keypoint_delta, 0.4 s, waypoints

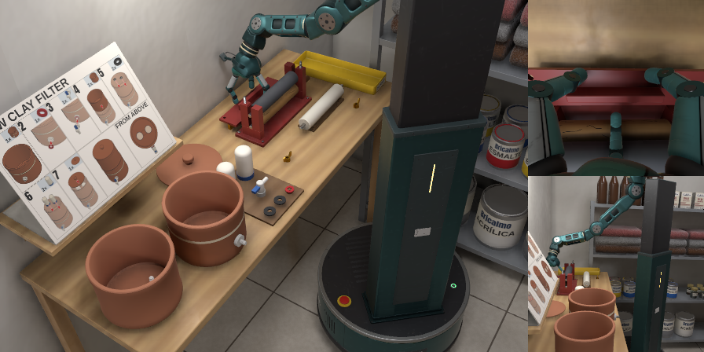R -111 1186 1670, 4 100 1, 89 -4 45, 88, tips 0 -53 152, 45 26 152, -46 26 153. Base. Camera 2021, -4 68 73, 100 6 0

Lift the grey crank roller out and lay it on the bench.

R500475500496501499504500502t500500500i501500500m501500500 B500500500
